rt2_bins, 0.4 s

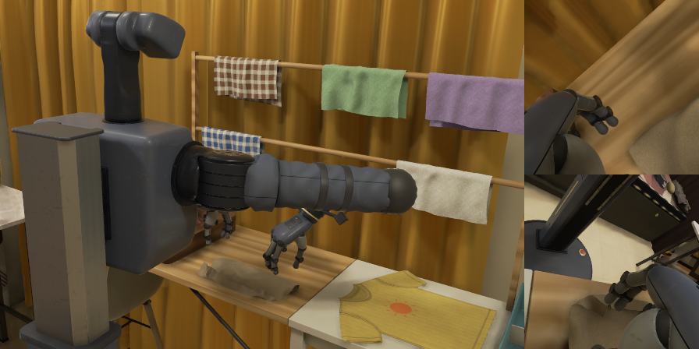R 399 -212 85, 7 9 -99, -80 60 0, 47, tips 15 17 124, 23 79 125, 6 79 125, -10 40 65, -21 39 59. L 452 31 90, 0 0 -100, -99 16 0, 56, tips 15 -13 124, 24 -84 125, 6 -83 125, -10 -40 66, -21 -39 60. Base. Camera -715 -689 680, 86 43 -28, 46 -89 4

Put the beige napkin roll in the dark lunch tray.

0 139 132 115 119 134 180 113 128 125 128 128 130 128 128 130 129 128 128 129 128 128 128 131 123 114 128 128 133 106 128 130 128 128 129 128 128 128 128 128 128 128 128 128 128 128 128 128
